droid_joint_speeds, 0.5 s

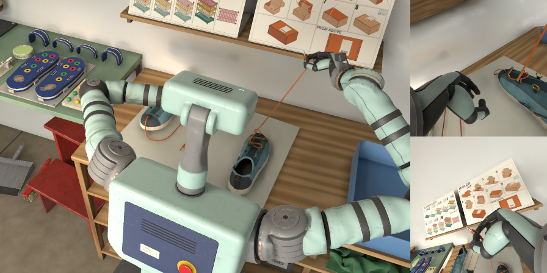R joints 101 87 -46 112 114 -48 109, 513 -118 523, 8 95 -30, 100 -9 -2, 0, tips 15 31 90, 16 45 92, 6 38 53. L joints 82 68 -68 118 72 -67 107, 552 122 145, 1 -37 -93, -100 -4 0, 5, tips 15 -26 91, 15 -52 91, 6 -36 62. Torso joints 166. Base. Camera -447 -247 1123, 66 28 -70, 43 -90 5

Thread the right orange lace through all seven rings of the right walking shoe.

[-0.44, 0.44, 0.12, 0.20, 0.32, 0.25, -0.47, 1.00, 0.000, 0.000, 0.000, 0.000, 0.000, 0.000, 0.000, 0.000, 0.000, 0.00, 0.00, 0.00, 0.00, 0.00, 0.00, 0.00, 0.93, 0.000, 0.000, 0.000, 0.000, 0.000, 0.000, 0.000, 0.000, 0.000, 0.000, 0.000, 0.000, 0.000]
